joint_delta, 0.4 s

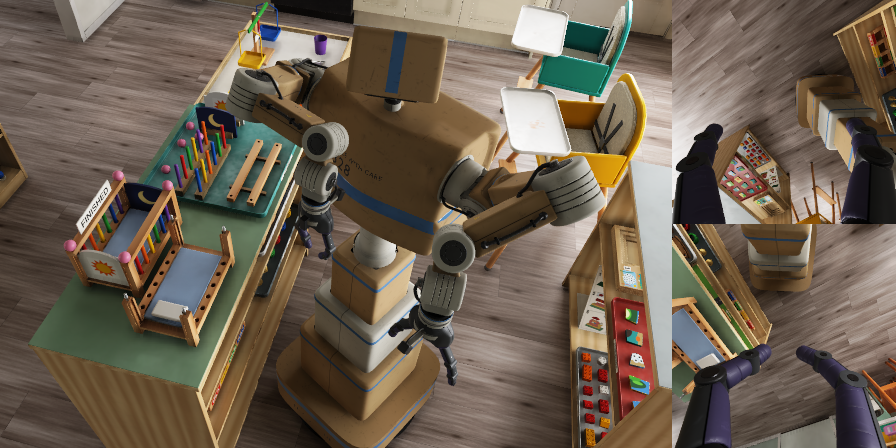R joints 120 -15 -89 87 -84 29 104, 281 34 403, 0 0 -100, 0 100 0, 25, tips 0 -22 146, 0 21 147. L joints -19 145 18 120 -51 37 -118, 325 376 413, 0 0 -100, 0 -100 0, 126, tips 0 75 146, 0 -74 147. Torso joints 657. Base. Camera 861 604 1439, -49 -43 -76, -69 72 4

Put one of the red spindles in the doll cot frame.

R500539485557525493521501i500499500 L500501501501500499502500 B500500500
